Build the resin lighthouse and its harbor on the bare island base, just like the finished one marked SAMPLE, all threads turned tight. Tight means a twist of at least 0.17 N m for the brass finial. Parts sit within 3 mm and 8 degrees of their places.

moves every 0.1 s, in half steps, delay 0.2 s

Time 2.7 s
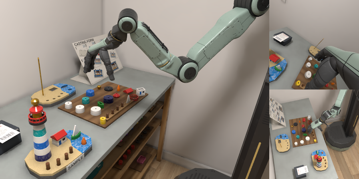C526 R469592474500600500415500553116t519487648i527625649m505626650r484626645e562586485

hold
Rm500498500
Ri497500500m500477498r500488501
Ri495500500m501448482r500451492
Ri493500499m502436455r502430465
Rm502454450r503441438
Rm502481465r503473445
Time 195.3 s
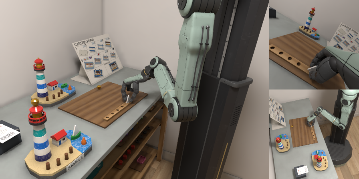C526 R503652533488599489413495549011t520540649i531571650m508570650r487549580e558615447

Rt500504500i500495500m500495500
Rt500499500i500495500m500499500
Rt500503499i500499499m500499499
Rt501508498i499498499m499497498r500500497
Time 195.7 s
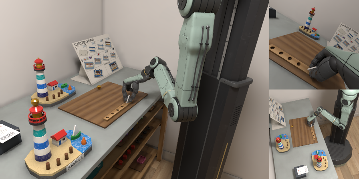C526 R503652533488599489413495549004t519543649i531566651m508565650r487549580e558615447

Rt501512496i499498498m499495497r500500496
hold
Rt501510497i499495498m500494498r500500497
R500496500r500500497
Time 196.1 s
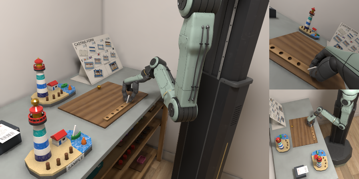C526 R503652533488599489413495549002t519545648i531566650m508565650r487549577e558615447

R500492500r500500497
R500482500r500501497
R500468500r500501497
R498452501
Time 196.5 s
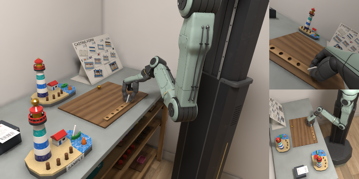C526 R503650533488599490413495549002t519545648i531566650m508565650r487549573e557615447

R492442502r500501497
R475452508
R454468515
R432478524r500501498
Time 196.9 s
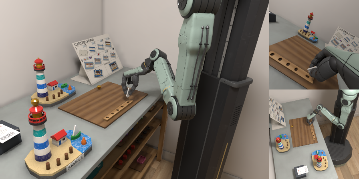C526 R501640533488599490413495549002t519545648i531566650m508564650r487550569e557615450

R413482530
R401486534
R399488535501498502500
R398488533
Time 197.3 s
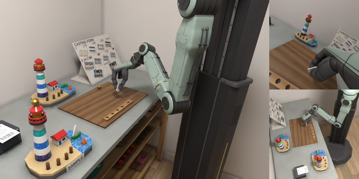C526 R482635540489599489413496549002t519545648i531566650m508564650r487551567e550614464

R398488533
R399490535501498502500
R399492535
R399494535
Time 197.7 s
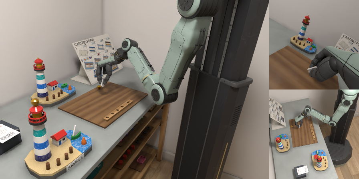C526 R462632546489599489412496547002t519545648i531566650m508564650r487551567e542611475

R399494535
R399494535
R399498535501498502500
R399502535
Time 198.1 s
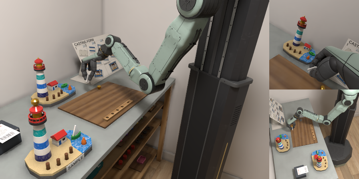C526 R439631554489599488412496547002t519545648i531566650m508564650r487551567e528604487

R401508534
R413514530504500503500
R422518526
R433522523
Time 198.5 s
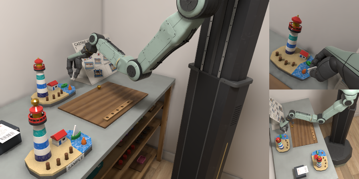C526 R417632562490599488411496546002t519545648i531566650m508564650r487551567e513593497

R445528519501500502500
R463532515
R482530509
R497522504
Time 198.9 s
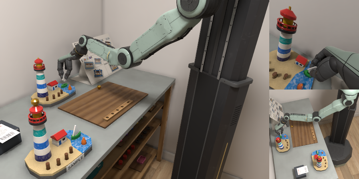C526 R403637566490599488411496545002t519545648i531566650m508564650r487551567e502581504

hold
hold
hold
hold
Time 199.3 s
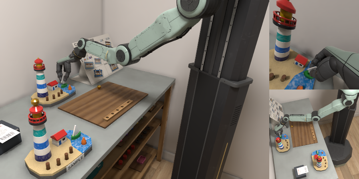C526 R402641567489599489411495545002t519545648i531566650m508564650r487551567e499578505

hold
R500506500503494496500
R500512500506490493500
R500512500
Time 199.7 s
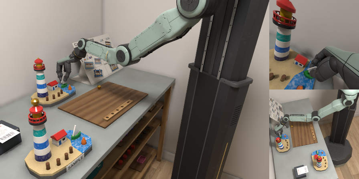C526 R402641567490599489410496544002t519545648i531566650m508564650r487551567e499578506

R500512500
R500512500t500510497i499496499m499494497
R500512500
hold
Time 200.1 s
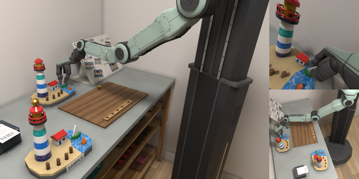C526 R402644567492599491409497541002t519545648i531566650m508564650r487551567e498576506

hold
hold
R502502499t500507498i500497499m500495498
Rt500502499i500499499m500498499
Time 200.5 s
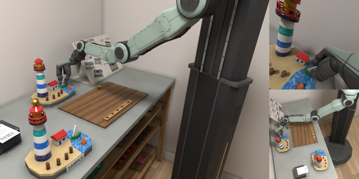C526 R402645567492599491409497541002t519545648i530566650m508564650r487551567e498576507

Rt500499500i500501500m500501500
hold
Ri500501500m500501500
Rt500499500i500501500m500501500
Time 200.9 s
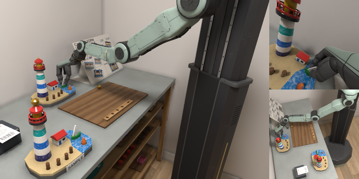C526 R402645567492599491409497541004t519543649i531567650m508565650r487551567e498576506

Rt500497500i500503500m500503500
R500498500t500492500i500507500m500509500r500499504
R500482500t500490500i500510500m500512500r500497507
R500464500t500489500i500511500m500512500r500498509
R507452501t500489500i500511500m500511500r500499507
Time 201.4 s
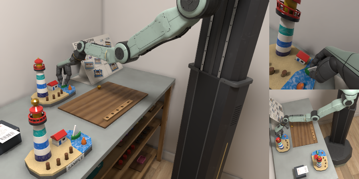C526 R402645567492599491409497541012t519540649i531571650m508570650r487551568e498576506

R516452501t500489500i500511500m500511500r500500505
R533470504502500499500t500491500i500509500m500509500r500500503
R550490507503500496500t500495500i500506500
R569502514503502496500r500500501
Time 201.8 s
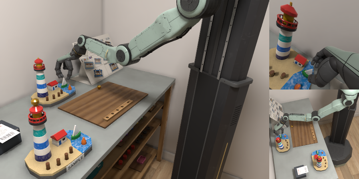C526 R404635567492599491409496541044t519524649i531587650m508587650r487549578e502581505

R583508516503502496500
R592512516505502496500
R594510515505502496500
R594512515504502494500
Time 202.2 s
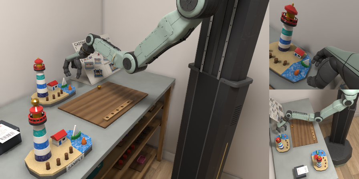C526 R418636570494600494409497542051t519521649i531591650m508590650r487549579e509588502

R592514516504502494500
R587514516504502494500
R580514515503502496500
R565514511503502496500
